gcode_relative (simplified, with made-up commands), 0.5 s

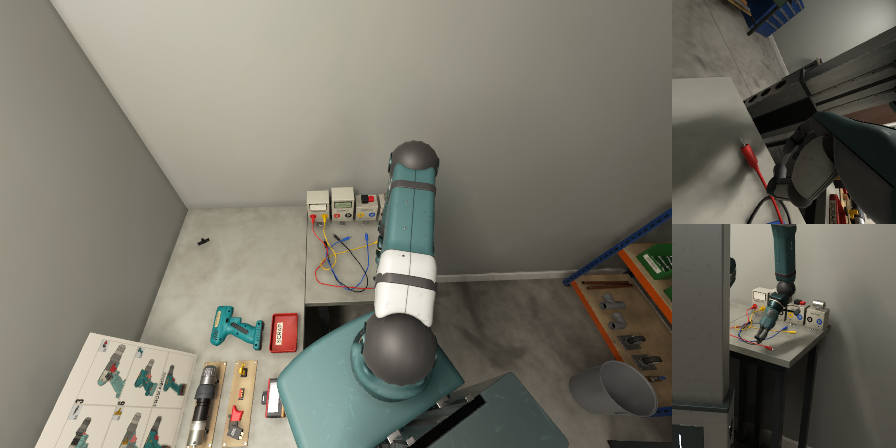R 291 -179 32, 5 33 -94, -96 27 5, 9, tips 17 30 106, 18 64 108, 6 43 74. Base. Camera 6 138 950, 53 -28 -80, -47 -88 0

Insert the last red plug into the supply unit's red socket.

G91 G1 X6.3 Y-20.2 Z-11.8 A-3.0 B1.0 C-4.7 S10.0
